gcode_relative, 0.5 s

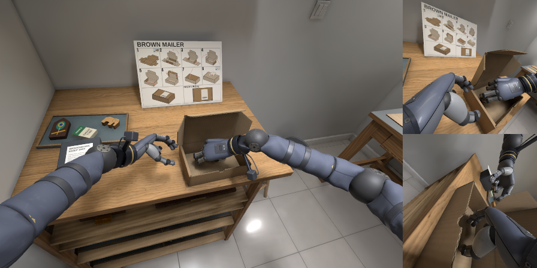R 649 -4 849, 42 -1 -91, 14 99 5, 52, tips 15 13 124, 24 80 125, 6 80 125, -10 40 66, -21 39 60. L 642 136 931, -20 -80 -57, -97 24 0, 52, tips 15 -13 124, 25 -79 126, 7 -80 125, -9 -40 66, -22 -39 60. Base. Camera 236 213 1437, 66 -28 -70, -28 -95 11

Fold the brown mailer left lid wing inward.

T1 G91 G1 X-9.7 Y0.5 Z48.9 A0.0 B0.0 C0.0 S66.3
T1 M100 (thumb) 0.5 -7.7 -0.7
T1 M100 (index) 0.5 7.7 -1.0
T1 M100 (middle) 0.0 5.0 0.0
T2 G91 G1 X23.6 Y4.9 Z9.9 A-0.3 B-3.3 C3.5 S67.1
T2 M100 (thumb) 0.3 8.0 0.0
T2 M100 (index) 0.0 -7.9 0.0
T2 M100 (middle) 0.0 -8.0 0.0
